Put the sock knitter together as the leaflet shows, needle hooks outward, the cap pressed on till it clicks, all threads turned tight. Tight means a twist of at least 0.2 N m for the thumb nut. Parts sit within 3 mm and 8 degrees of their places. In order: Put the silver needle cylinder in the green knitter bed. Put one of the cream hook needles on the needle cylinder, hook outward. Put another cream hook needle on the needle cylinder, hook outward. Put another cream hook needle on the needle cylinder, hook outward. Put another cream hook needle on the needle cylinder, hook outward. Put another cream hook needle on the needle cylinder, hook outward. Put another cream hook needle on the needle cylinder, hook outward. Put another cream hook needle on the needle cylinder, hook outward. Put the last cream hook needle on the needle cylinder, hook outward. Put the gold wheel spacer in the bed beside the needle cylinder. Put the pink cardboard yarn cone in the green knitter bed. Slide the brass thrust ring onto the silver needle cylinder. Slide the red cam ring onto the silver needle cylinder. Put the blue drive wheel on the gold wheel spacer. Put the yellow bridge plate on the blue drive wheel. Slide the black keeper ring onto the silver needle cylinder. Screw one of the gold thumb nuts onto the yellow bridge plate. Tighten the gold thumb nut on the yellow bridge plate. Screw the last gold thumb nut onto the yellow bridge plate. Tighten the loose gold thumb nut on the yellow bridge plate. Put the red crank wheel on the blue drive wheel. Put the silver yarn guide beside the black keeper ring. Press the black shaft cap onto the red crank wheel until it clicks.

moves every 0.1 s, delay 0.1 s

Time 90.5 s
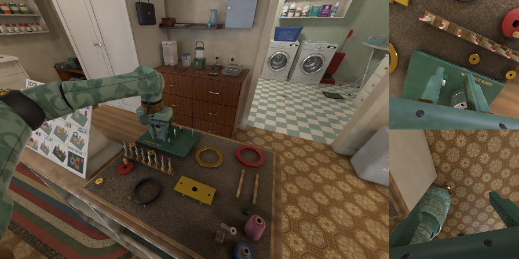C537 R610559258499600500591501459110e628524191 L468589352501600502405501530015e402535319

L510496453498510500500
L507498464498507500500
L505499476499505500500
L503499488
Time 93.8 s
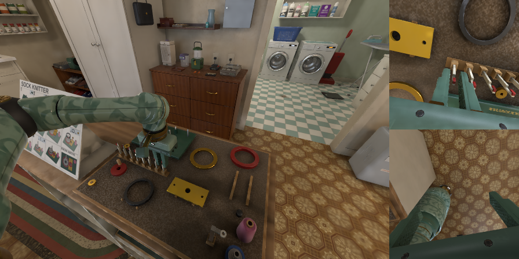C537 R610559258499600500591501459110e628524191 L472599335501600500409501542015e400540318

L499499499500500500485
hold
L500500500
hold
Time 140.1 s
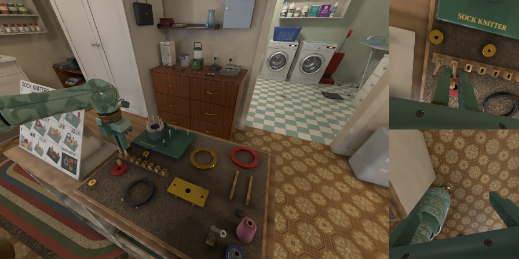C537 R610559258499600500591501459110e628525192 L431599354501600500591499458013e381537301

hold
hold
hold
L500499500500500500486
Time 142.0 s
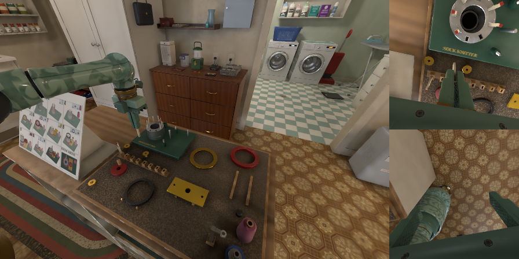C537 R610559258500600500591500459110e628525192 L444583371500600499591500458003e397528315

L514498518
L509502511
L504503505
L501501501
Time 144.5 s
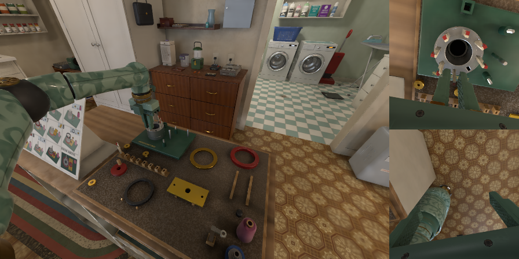C537 R610559258499600500591501459110e628525192 L451592380500600500590500456013e407531322

L500477499
L497474497
L492483493e492489494
L484494486e482494489
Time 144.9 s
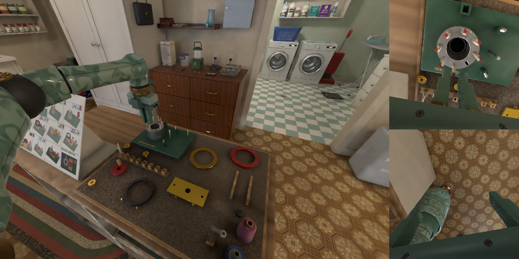C537 R610559258499600500591501459110e628525192 L450584379500600501590500456013e406528321

L476502479e471504483
Re499497499 L469507474500499500500e465508477
L464511470
L465513470
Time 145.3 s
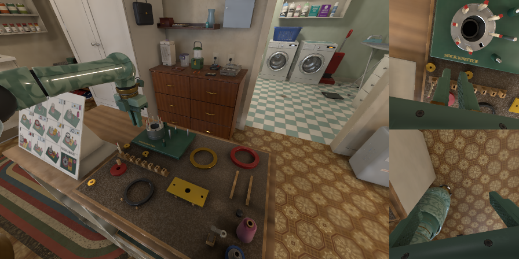C537 R610559258499600500591501459110e628524191 L438585369500600501590500457013e390530310

L468514472499499500500
L474512477
L482509484
L490505491
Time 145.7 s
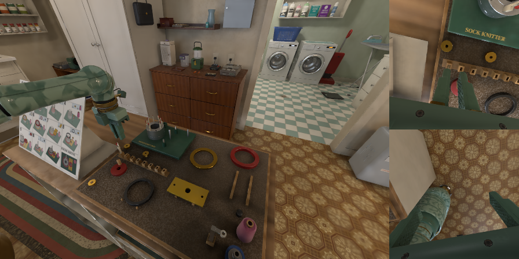C537 R610559258499600500591501459110e628524191 L426590358501600501591500458013e380535300

L496502497
hold
hold
hold
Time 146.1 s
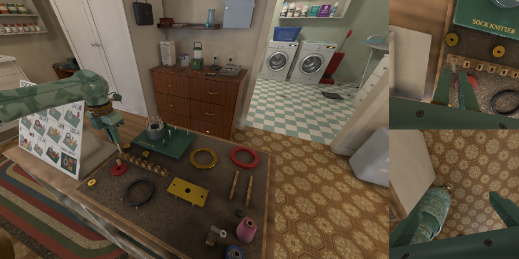C537 R610559258499600500591501459110e628524191 L424591357500600500591500458013e379536299

L499507499
L499514499
L500516500
L500514500
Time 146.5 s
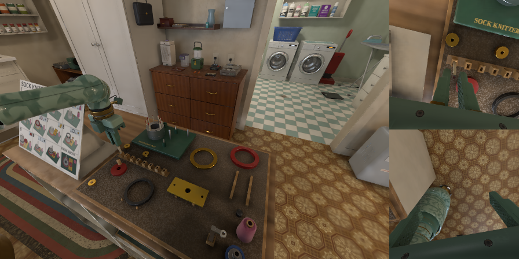C537 R610559258499600500591501459110e628524191 L424596357500600500591500458013e379536299

L500508499
L500502500
L500500500
hold
L500499499500500500486
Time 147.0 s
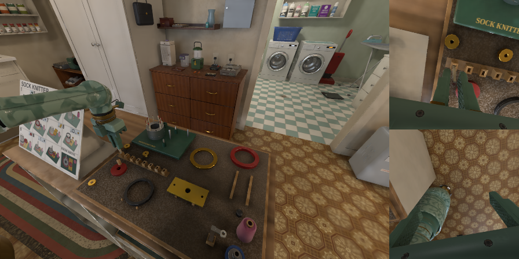C537 R610559258499600500591501459110e628524191 L424599357501600500591500458013e380537299

hold
hold
hold
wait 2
L500484500
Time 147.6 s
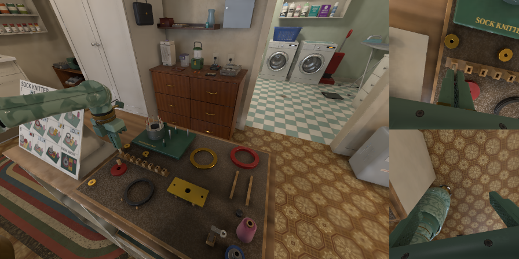C537 R610559258499600500591501459110e628524191 L424599357500600500591500458003e380537299

L501470501
L506472503500496500500
L513479508500491500500
L523480515500485500500
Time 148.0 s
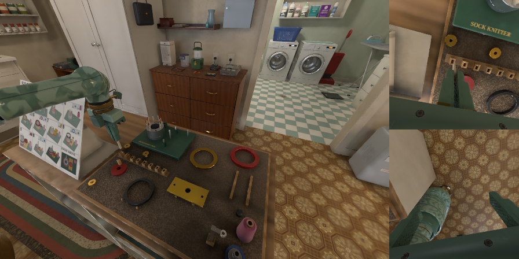C537 R610559258499600500591501459110e628524191 L426588358501600501593500462003e380535300

L531478521500480500500
L535476524500477500500e532478528
L536476524500476500500e534476526
L535480523501477500500e535481523
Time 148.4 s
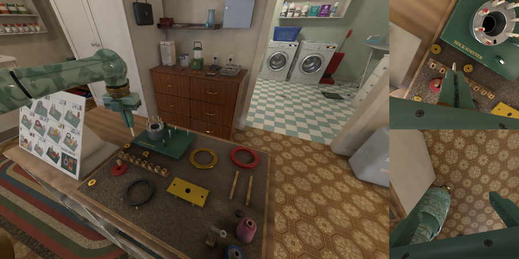C537 R610559258499600500591501459110e628524191 L440579368500600500600500493003e391528311

L533487522501478500500e534486519
L528501519501481500500e530492516
L523515515501485499500
L515518510501490499500
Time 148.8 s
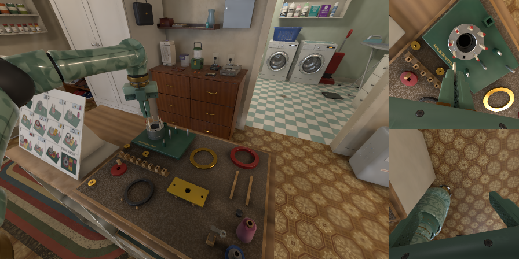C537 R610559258499600500591501459110e628524191 L454576377500600500597500525003e407521320

L508515506500494500500
L503508502500497500500
L501503500
hold
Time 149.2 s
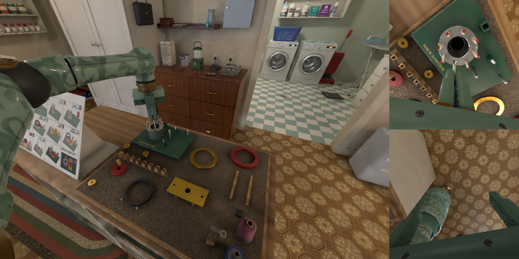C537 R610559258499600500591501459110e628524191 L457582379500600500594500533003e412523322

hold
L499501499
L499503499
L500505500
L500505500
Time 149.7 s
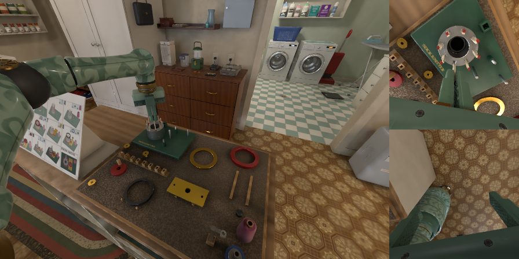C537 R610559258499600500591501459110e628524191 L457582379500600500595500533003e411524322

L500503499
L499501499
hold
hold
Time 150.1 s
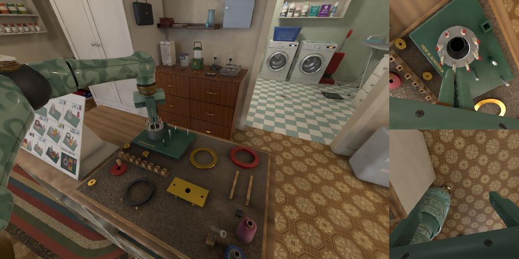C537 R610559258499600500591501459110e628524191 L457584379500600500595500532003e411524322

L500507500
L500514500
L500516500
L500515499
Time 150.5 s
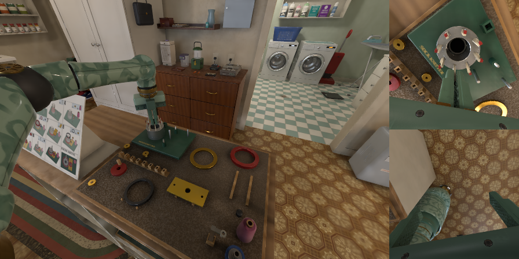C537 R610559258499600500591501459110e628524191 L457587379500600500595500533003e412526323

L500509499
hold
hold
L499500500500500500510
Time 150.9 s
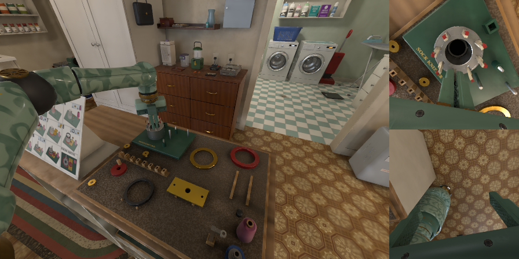C537 R610559258499600500591501459110e628524191 L457592379500600500595500532003e411528323

hold
hold
hold
L500497499
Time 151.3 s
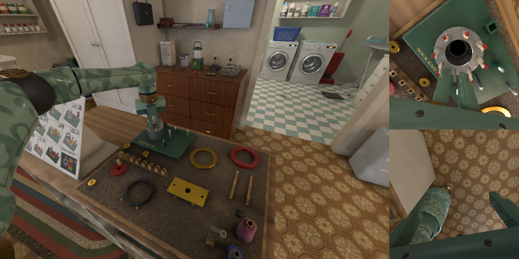C537 R610559258499600500591501459110e628524191 L457592379500600500595500532013e411528323

L500485499
L499474498
L495477493500503500500
L489488487500505500500
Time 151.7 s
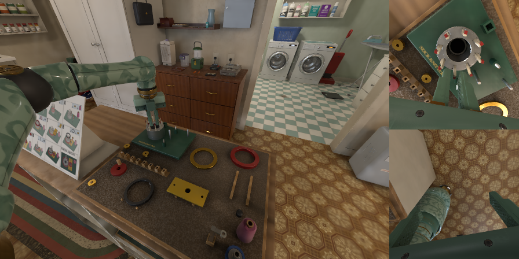C537 R610559258499600500591501459110e628524191 L457586379500600500595500532013e411525322

L481498477500509500500
L474504468500513500522
L469510463500515500500
L468515461499515500500
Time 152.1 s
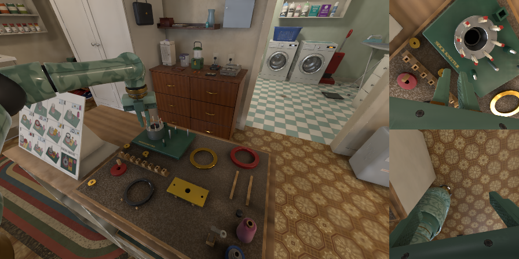C537 R610559258499600500591501459110e628524191 L449584369500600501598500519025e399526316

L468517461499515500500
L468518461499515500500
L468518461499515500500
L468519461499516501500
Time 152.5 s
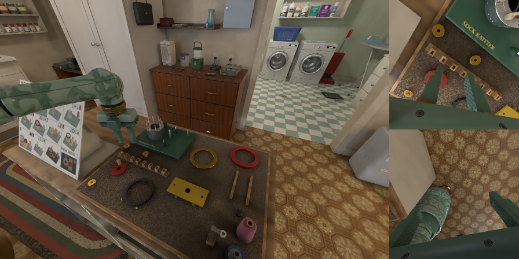C537 R610559258499600500591501459110e628524191 L433592350501600501600499493035e378536297

L468519461499516501500
L468519461499515500500
L470518464499514500500e482521454
L474516468499512501500e487520459
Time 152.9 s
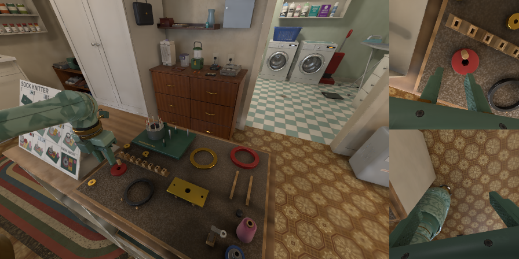C537 R610559258499600500591501459110e628524191 L421599335501600501596499473035e370543283

L481513476499509501500e492517468
L487510484500506500500e496510478
L494505492500503500500
L498501497
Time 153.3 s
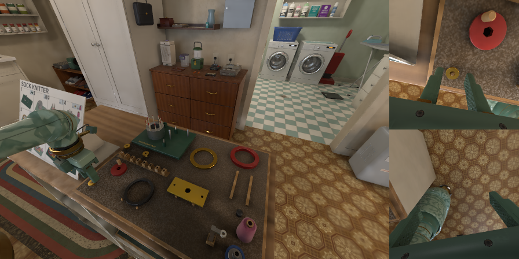C537 R610559258499600500591501459110e628524191 L412605325501600501591500459035e366550268

hold
L500500500
hold
L500503500
L500507500
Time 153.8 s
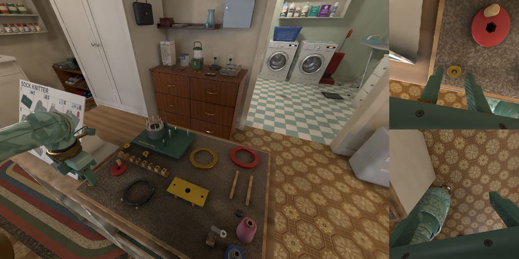C537 R610559258499600500591501459110e628524191 L412605324501600501591500458035e366550267

L500509501
L500508500
L500504500
hold
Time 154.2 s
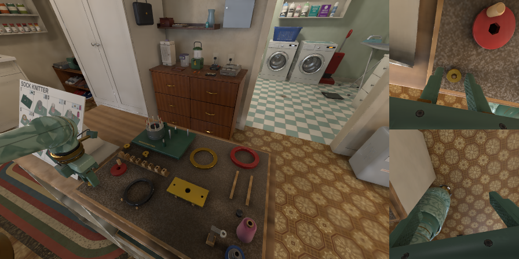C537 R610559258499600500591501459110e628524191 L412609324501600501591500458035e366550268

hold
L499500499500500500464
hold
L500500500
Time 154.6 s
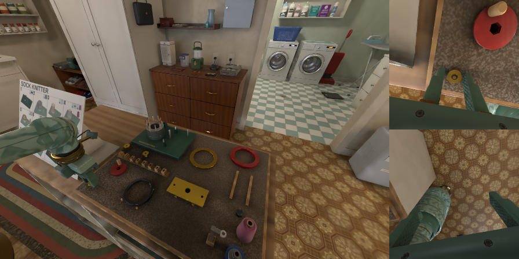C537 R610559258499600500591501459110e628524191 L412609324501600501591500458023e366550267

hold
hold
hold
L500489500
L501479501500501500500
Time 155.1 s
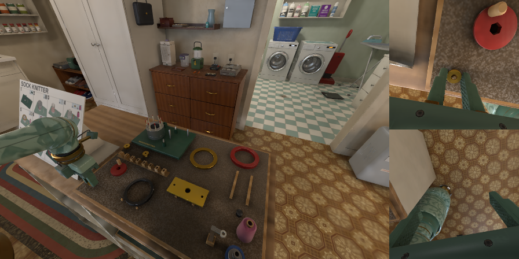C537 R610559258499600500591501459110e628524191 L412607324501600501591500458023e366549268

L506479505500504500500
L513484511500508500500
L522486521500514500500
L531487528500519500500
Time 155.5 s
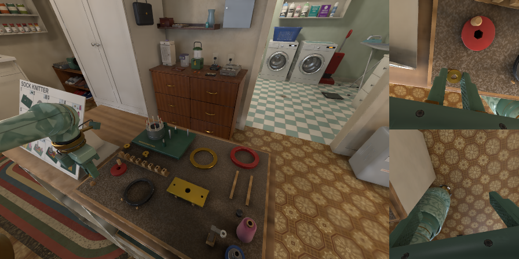C537 R610559258499600500591501459110e628524191 L418599330501600501585500447023e368545276

L535487532500522500500
L537486533500523500500
L537485533501523500500e527477545
L537486534501523500500e531477541
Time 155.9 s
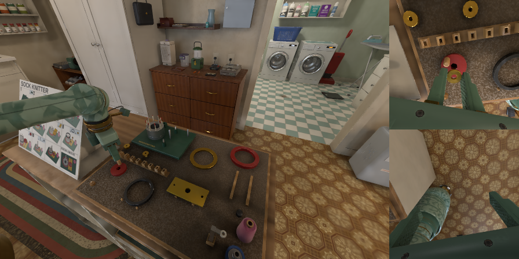C537 R610559258500600500591500459110e628524191 L434594344500600499562500421023e378536297

L537485534501523500500e533479537
L537486533501523499500
L537486534501524499500
L537486533501523500500
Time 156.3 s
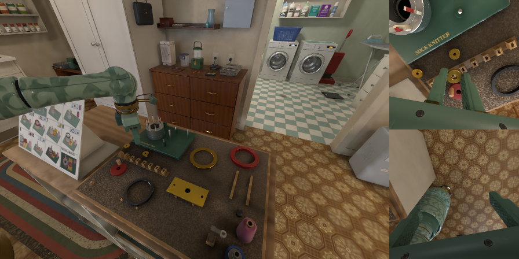C537 R610559258500600500591500459110e628524191 L448589357500600500534500406023e390529310

L536486532501522500500
L534488530501521500500
L527494525501518499500
L519500519501513499500
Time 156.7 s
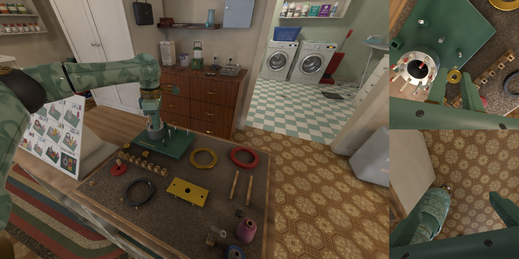C537 R610559258499600500591501459110e628524191 L465584372500600499499499400023e411526323

L515511516501510500500
L513521513501509500500
L510522510501507500500
L505517507501504500500
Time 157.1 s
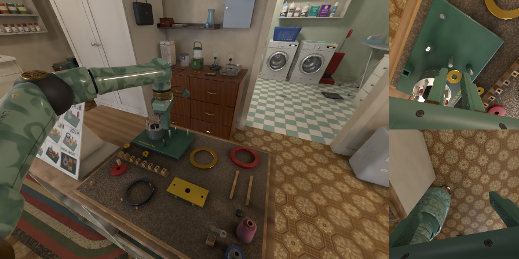C537 R610559258499600500591501459110e628524191 L472591378500600500485500401023e420531327

L502509503
hold
hold
hold
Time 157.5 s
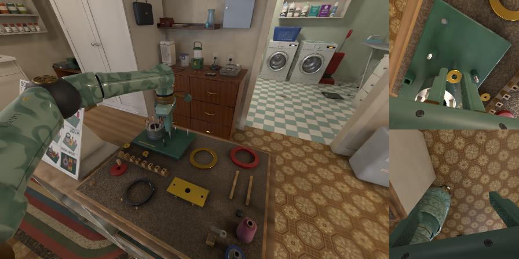C537 R610559258499600500591501459110e628524191 L472593379500600500483500401023e421532327

L500501500
L500502500500501501500
L500504499
L500506499500500500500
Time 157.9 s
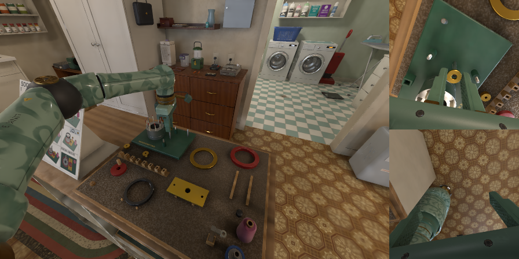C537 R610559258499600500591501459110e628524191 L472594379499600500483500402023e422532327

L499504500
hold
hold
hold
L500507500e501500500
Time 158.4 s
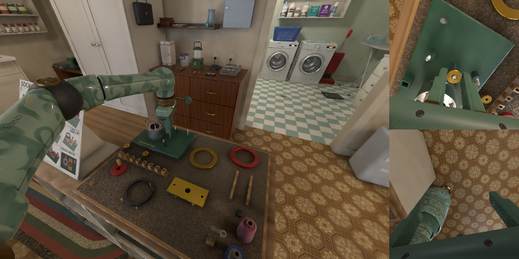C537 R610559258499600500591501459110e628524191 L472596379500600500483500401023e422533327

L500516499
L500519500
L500518500
L500517499
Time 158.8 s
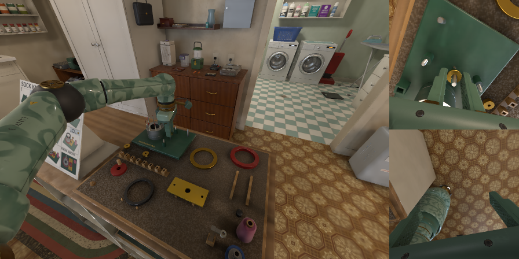C537 R610559258499600500591501459110e628524191 L472603379499600500483500401023e422536328

L500517499
L500510500
hold
hold
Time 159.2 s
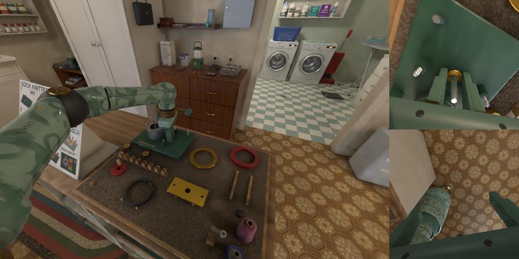C537 R610559258499600500591501459110e628524191 L472608379500600500483500401023e423539328

hold
L500500500500500500511
hold
hold
hold
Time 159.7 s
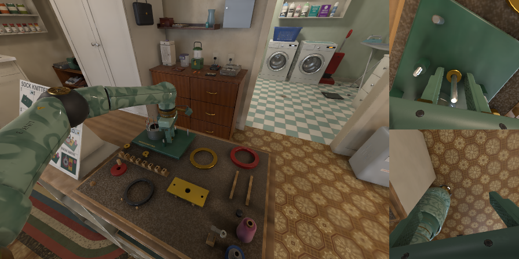C537 R610559258499600500591501459110e628524191 L473608379500600500483500401034e423539328

L499494499
L499483499
L500471500
L500463500
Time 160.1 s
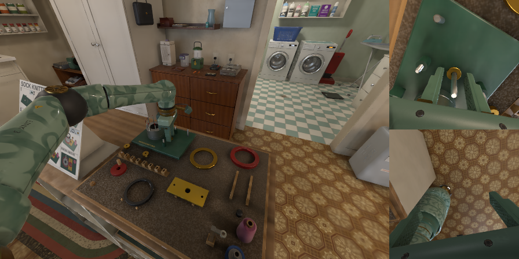C537 R610559258499600500591501459110e628524191 L472603379500600500483500401034e422536327

L502467496
L506480489500499500500
L513491480500498500500e499489499
L520496469499498500500
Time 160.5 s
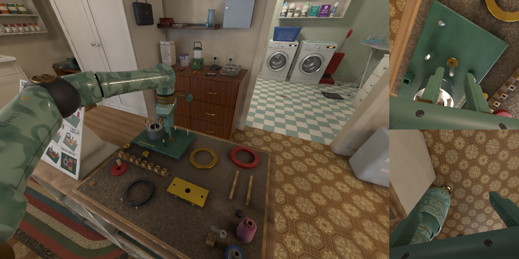C537 R610559258499600500591501459110e628524191 L474592377500600501483501401034e421531327

L525498461499497500496
L527499458500496500500
L528499457500496500500
L529499455499497500500
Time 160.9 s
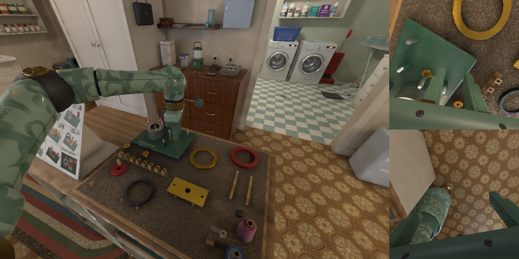C537 R610559258499600500591501459110e628524191 L485591359499600501489501401030e421526326

L529500455499497499500
L529500455499496499500
L529500455499496500500
L529500455499497500500
